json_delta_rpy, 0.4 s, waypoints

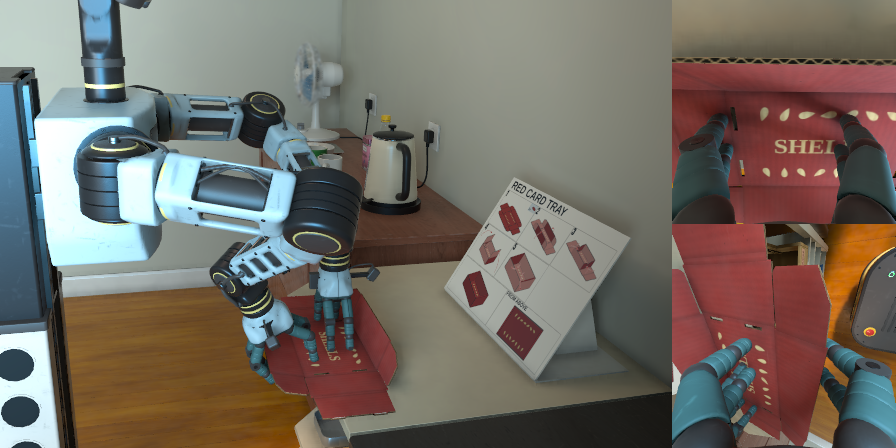R 334 -64 25, 43 16 -89, -90 3 -43, 67, tips 19 -41 131, 19 42 131, -19 44 131, -19 -41 131. L 446 60 14, 1 0 -100, -3 -100 0, 112, tips 18 66 131, 19 -67 131, -19 -67 131, -19 66 131. Base. Camera 121 -1181 658, 24 92 -31, 97 -25 3

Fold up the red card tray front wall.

{"right": {"position": {"x": 28.1, "y": -0.6, "z": 36.6}, "rotation": {"roll": 0.0, "pitch": 6.8, "yaw": 0.0}, "grip": 0.59, "thumb": {"thumb_x": 0.0, "thumb_y": -0.2, "thumb_z": 0.0}, "index": {"index_x": 0.0, "index_y": -1.8, "index_z": 0.2}, "middle": {"middle_x": 0.0, "middle_y": -4.3, "middle_z": 0.0}, "ring": {"ring_x": 0.0, "ring_y": -0.1, "ring_z": -0.1}}, "left": {"position": {"x": -0.6, "y": 0.6, "z": -8.6}, "rotation": {"roll": 1.0, "pitch": 0.4, "yaw": -0.1}, "thumb": {"thumb_x": -0.6, "thumb_y": -0.2, "thumb_z": 0.5}, "index": {"index_x": 0.0, "index_y": 1.4, "index_z": 0.3}, "middle": {"middle_x": 0.0, "middle_y": 1.9, "middle_z": 0.9}, "ring": {"ring_x": 0.0, "ring_y": -1.0, "ring_z": 1.0}}, "base": {"forward": -0.1, "left": 0.2, "turn_left": 0.0}}
